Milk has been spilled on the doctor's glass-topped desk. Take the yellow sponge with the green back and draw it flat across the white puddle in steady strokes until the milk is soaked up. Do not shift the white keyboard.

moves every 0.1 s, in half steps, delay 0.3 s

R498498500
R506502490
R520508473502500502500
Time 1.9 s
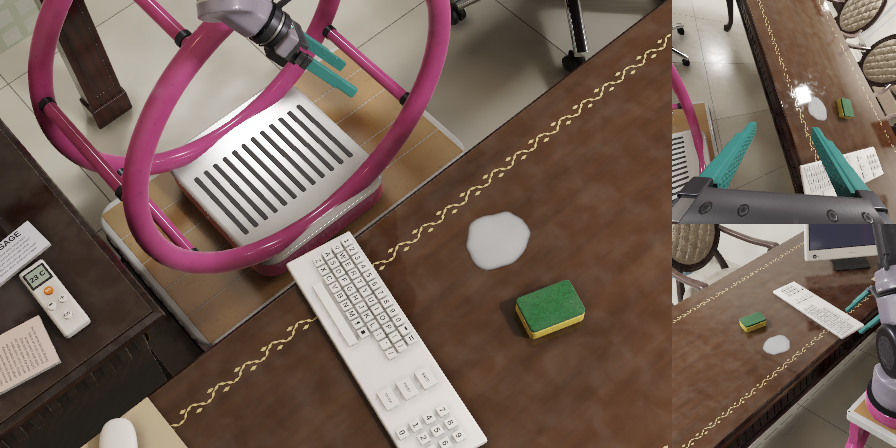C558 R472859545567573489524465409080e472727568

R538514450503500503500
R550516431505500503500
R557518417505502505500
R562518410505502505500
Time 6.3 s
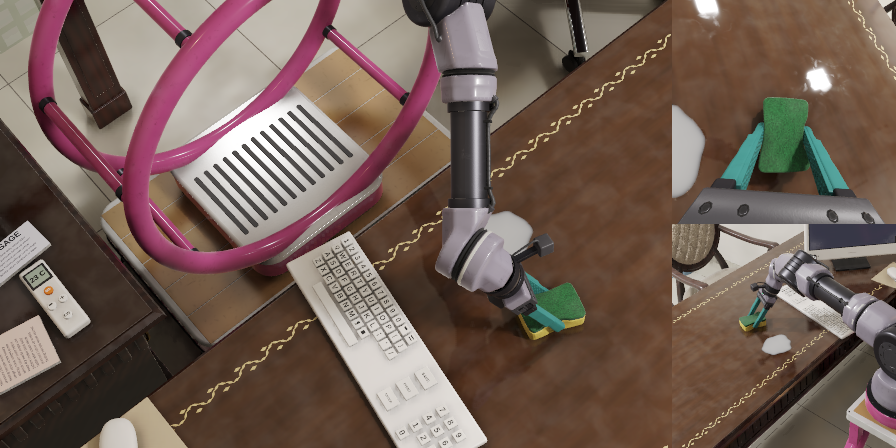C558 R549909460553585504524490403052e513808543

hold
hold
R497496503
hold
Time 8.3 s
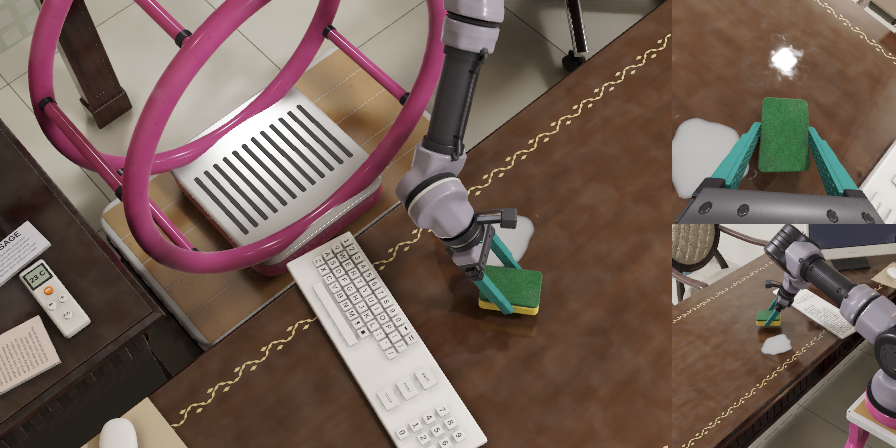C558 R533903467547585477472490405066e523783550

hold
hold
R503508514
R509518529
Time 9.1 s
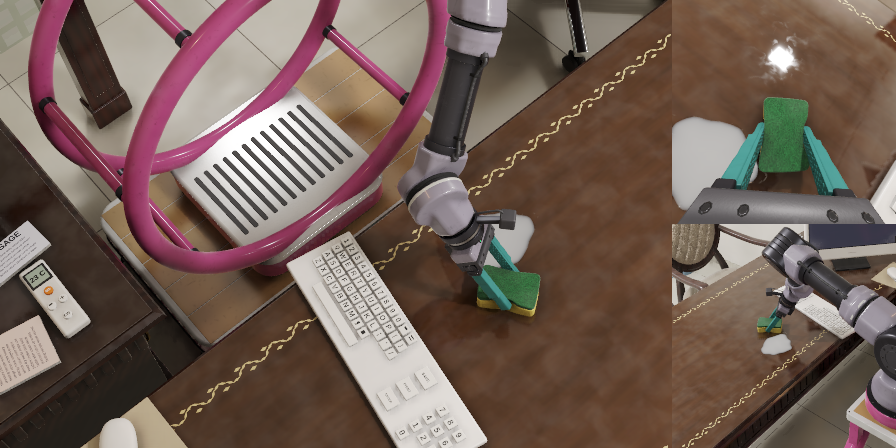C558 R533909471547585475469490406052e525786551

R515500556
R512500555
R512500555
R512500555
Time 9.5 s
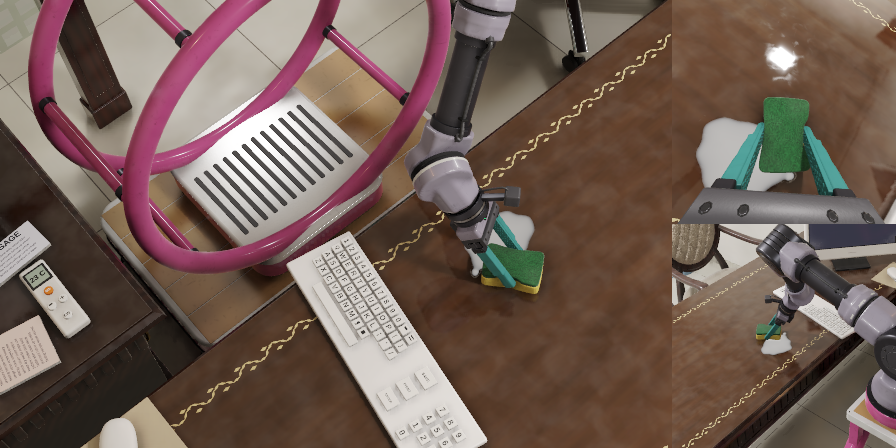C558 R537909483547585475468489406052e530780556

R512500555
R512498555500500500500
R514498554
R512500555
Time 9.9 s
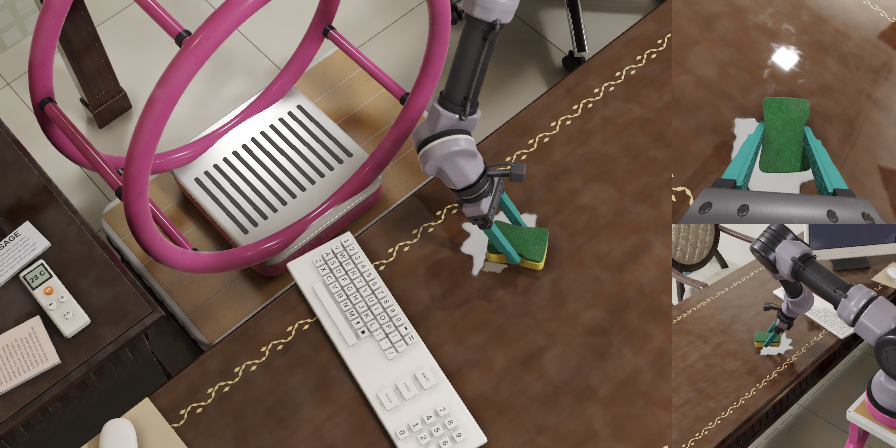C558 R539910493546585475468489406052e533777559

R504500554
R496500554
R478500546
R463500535
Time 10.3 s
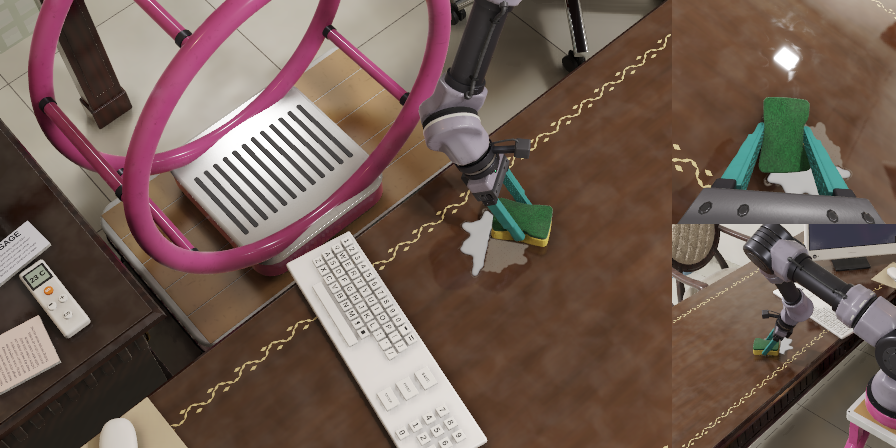C558 R542910504546585474468489406052e538773564

R450498524
R446498514
R444500498
R449500483
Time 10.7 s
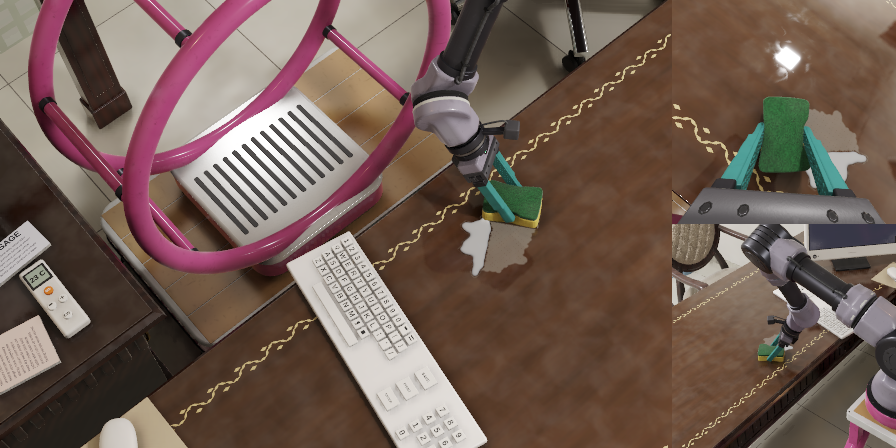C558 R537910512546585474468489406052e539772566

R459500466
R469498456
R478498448
R483498444
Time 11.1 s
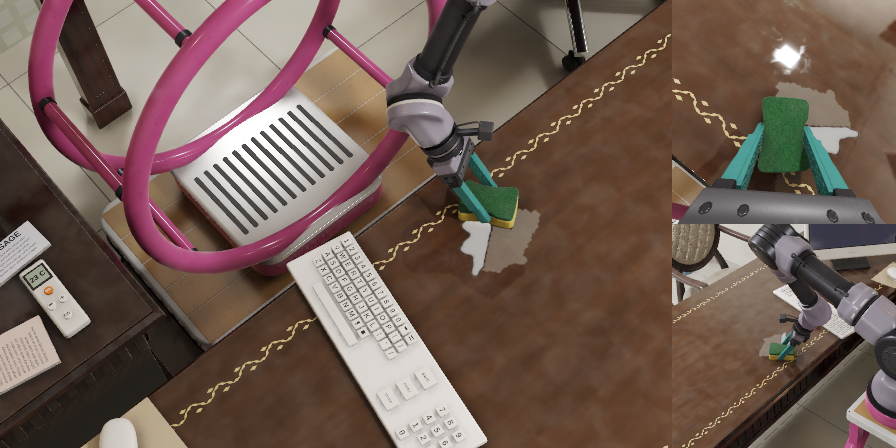C558 R527910511547585475468489406052e534772561

R484498446
R484498448
R484498446
R486498446
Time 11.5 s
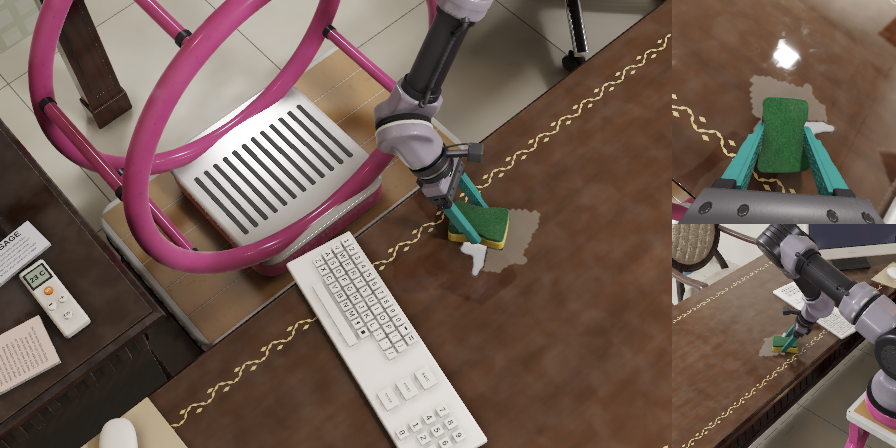C558 R523910500547585475469489406052e529774557

R484498448
R484500448
R484498448
R484498448
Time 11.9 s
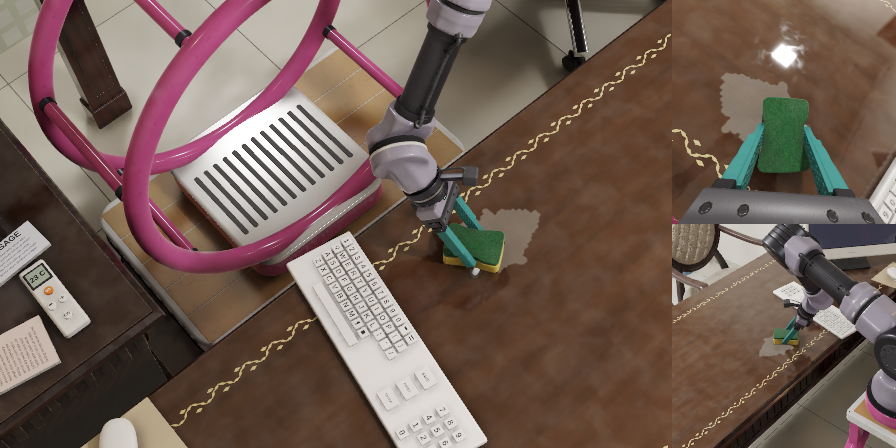C558 R520909489547585475469490406052e525777553

R487498452
R489500459
R492498475
R496498491
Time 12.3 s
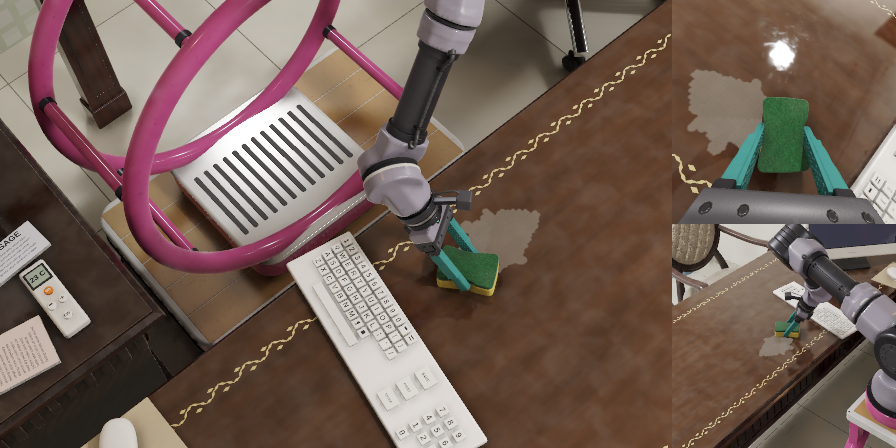C558 R517910477546585475469490406052e520782549

hold
hold
R506480499500496500500
R517460494500488500500
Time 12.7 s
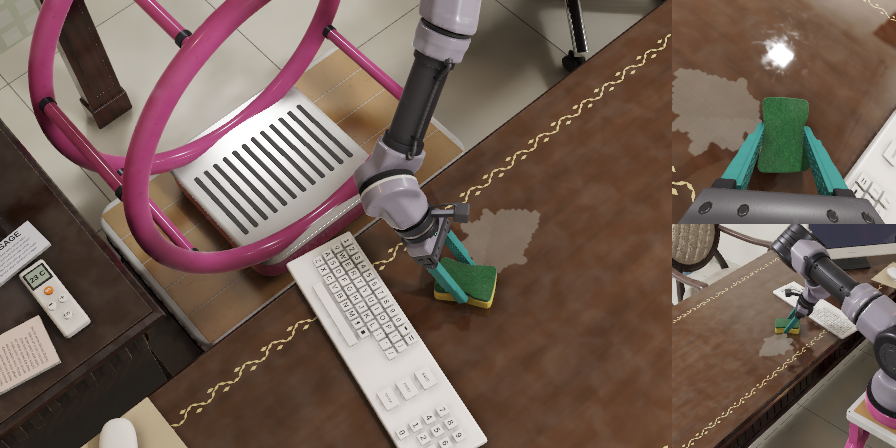C558 R516909474546585475469489406052e518784548

R536446486500478500500
R554446477500470500500
R573458471500464500500
R584476464500460500500
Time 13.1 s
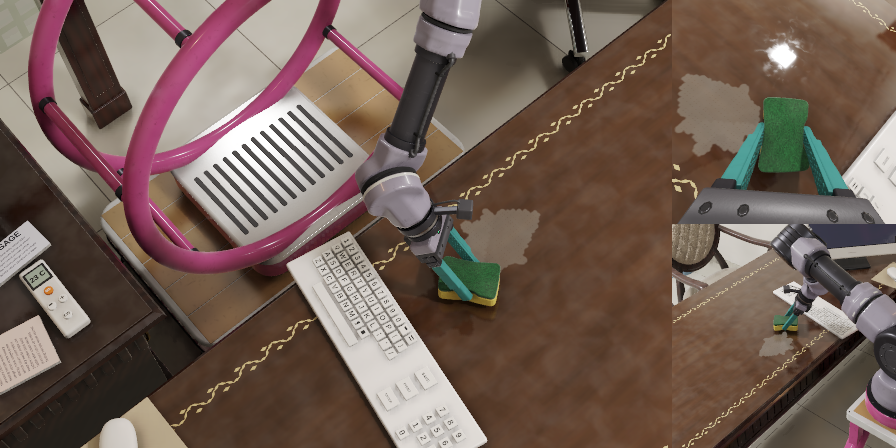C558 R518905473548585478474489404052e518782548

R588498463500460500500
R582514465500462500500
R569530470500464498500
R552540478500470498500
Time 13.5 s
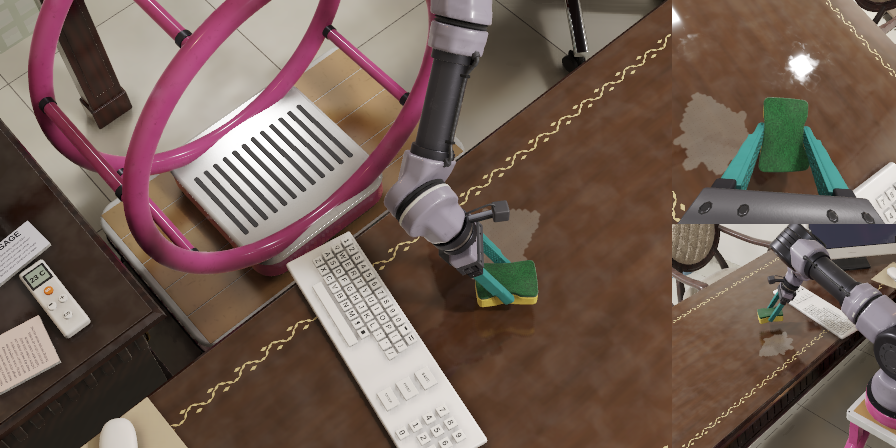C558 R536898465552585493503490401052e518786547

R532542487500480498500
R519534494500488498500
R505518497
hold
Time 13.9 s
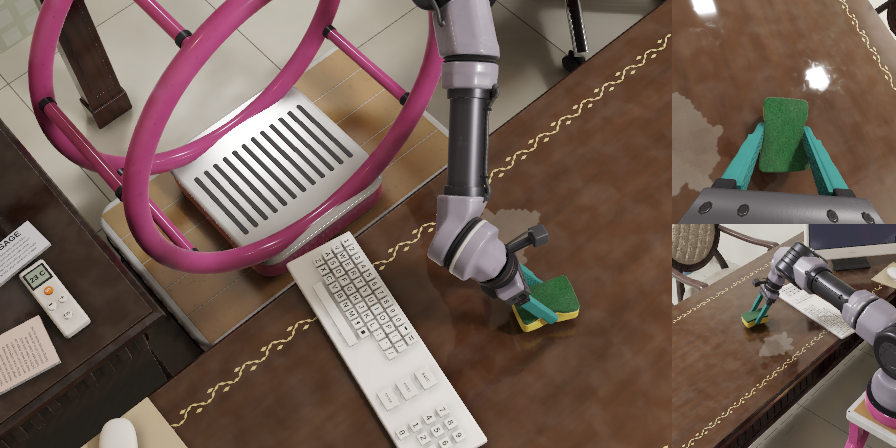C558 R548905461552585504523490403052e515801544

hold
hold
R498498500498500500528
hold
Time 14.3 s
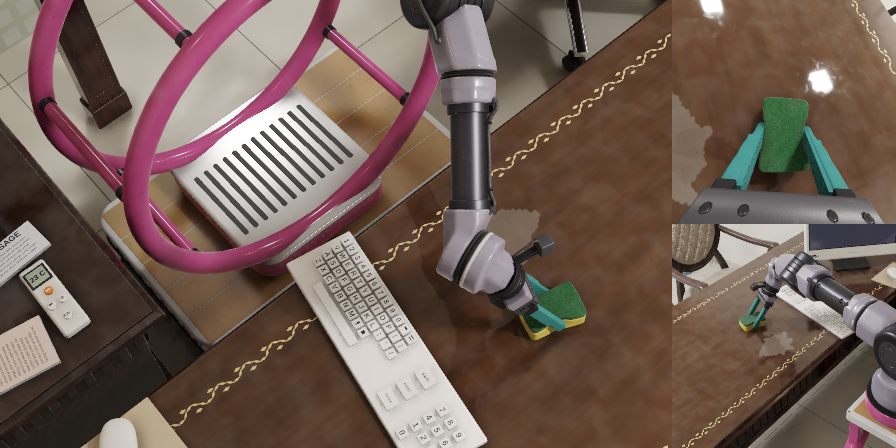C558 R549909460552585506527490404052e512810543

hold
hold
hold
hold
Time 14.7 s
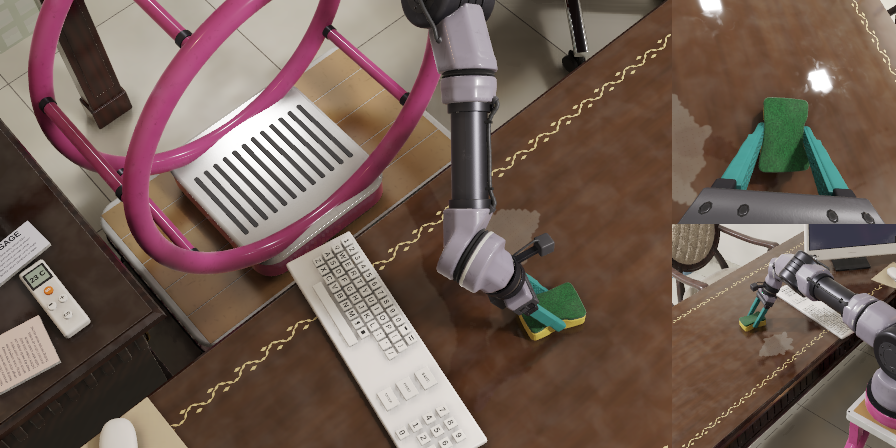C558 R549909460552585505527489404052e513809543

R497494503
R488478501
R477458499
R465434498
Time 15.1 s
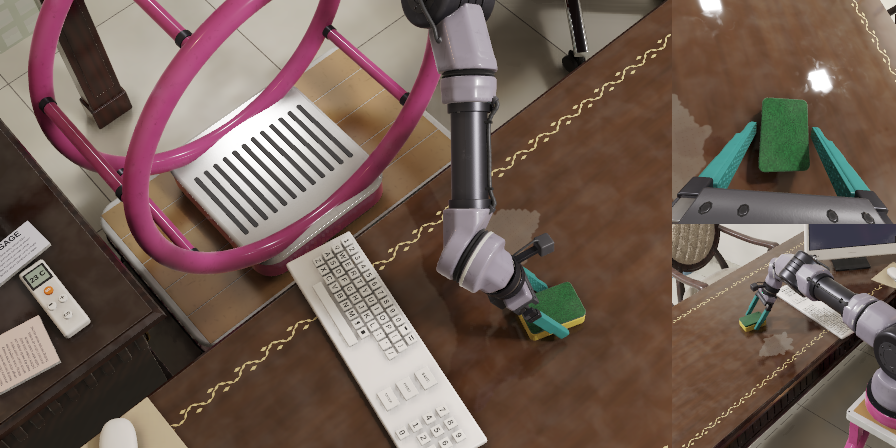C558 R549909460552585505527489404080e513809543

R458416497
R458406495e497438503
R460410497
R471428500
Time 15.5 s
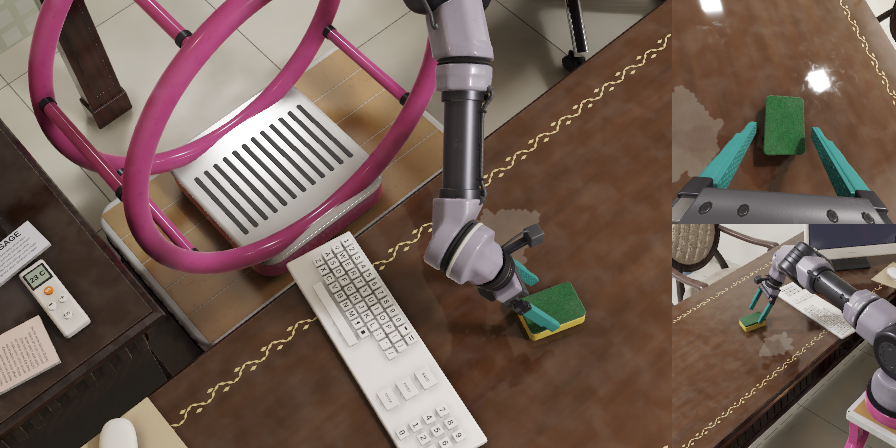C558 R544899460552585505527489404080e512802543

R480448501
R490472500
hold
hold
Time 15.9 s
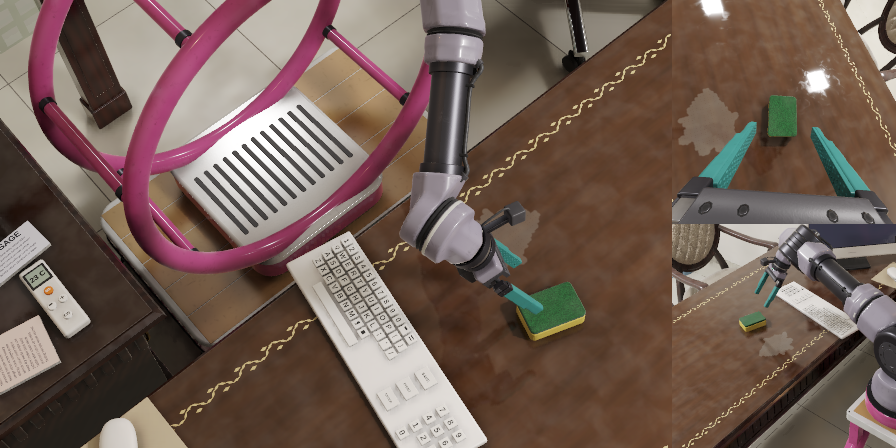C558 R537883459552585505527489404080e512788544

hold
hold
hold
hold
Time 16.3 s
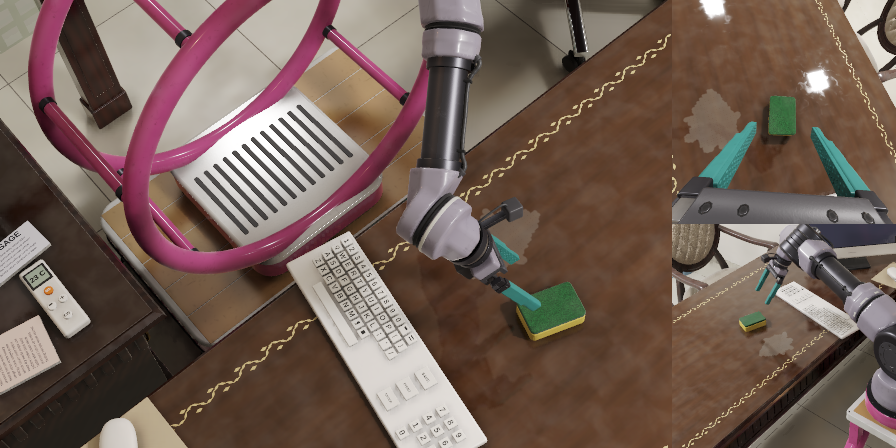C558 R537881459552585505527489404080e511786544

hold
hold
hold
hold
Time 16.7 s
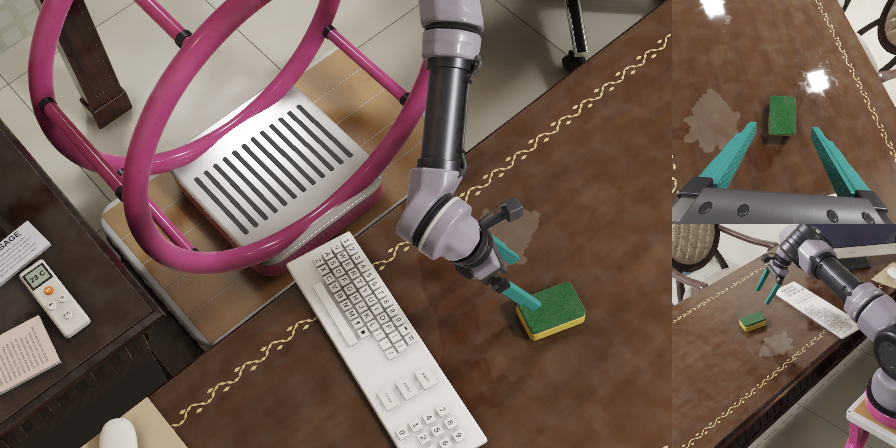C558 R537881459552585505527489404080e511786544

hold
hold
hold
hold
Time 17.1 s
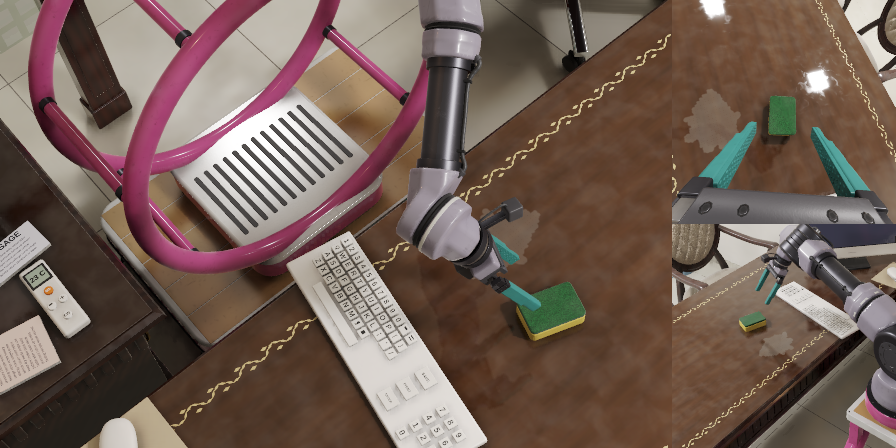C558 R537881459552585505527489404080e511786544

hold
hold
hold
hold
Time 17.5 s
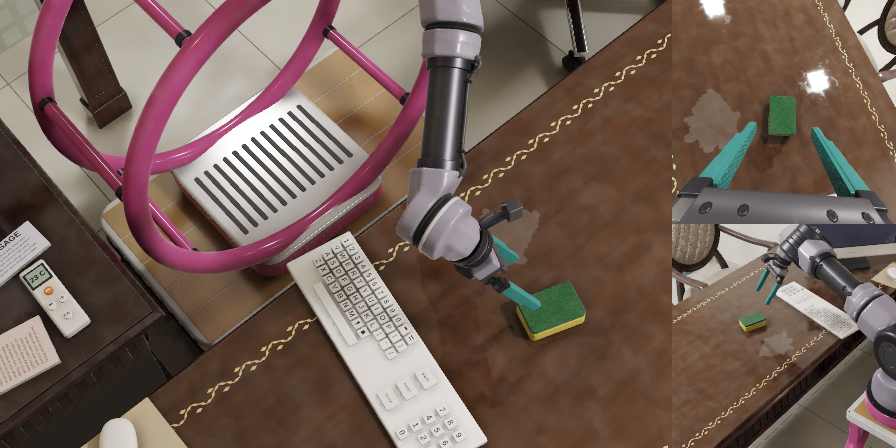C558 R537881459552585505527489404080e511786544

done
